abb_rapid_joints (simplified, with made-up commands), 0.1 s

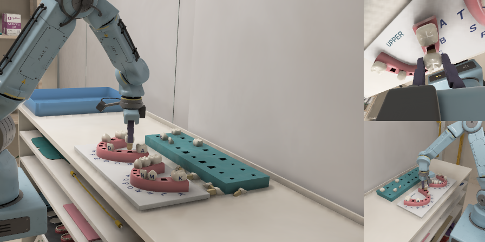R joints 29 27 45 120 -41 51 42, 472 46 91, 0 0 -100, -37 -93 0, 31. Torso joints 494. Base. Camera -87 -1200 471, 50 84 -23, 87 -50 6
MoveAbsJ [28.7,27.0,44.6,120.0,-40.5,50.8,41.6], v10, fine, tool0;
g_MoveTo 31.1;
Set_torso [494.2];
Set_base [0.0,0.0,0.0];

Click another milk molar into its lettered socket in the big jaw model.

MoveAbsJ [27.7,27.5,43.5,120.7,-41.4,48.8,43.4], v50, fine, tool0;
g_MoveTo 0.0;
